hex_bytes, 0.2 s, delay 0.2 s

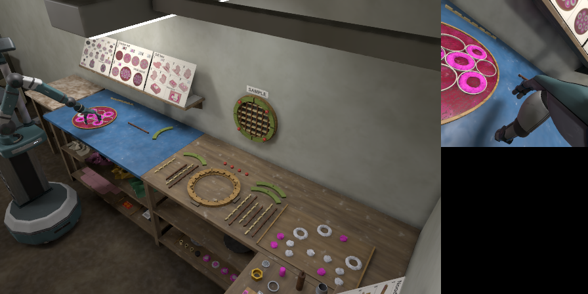R -1004 1293 2122, 0 100 0, 87 0 50, 80, tips 15 -1 124, 24 95 125, 7 94 125. Base. Camera 1393, -1 59 81, 100 1 0

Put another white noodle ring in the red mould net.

80080080080080080029F800800800800800800800800800A9F800800
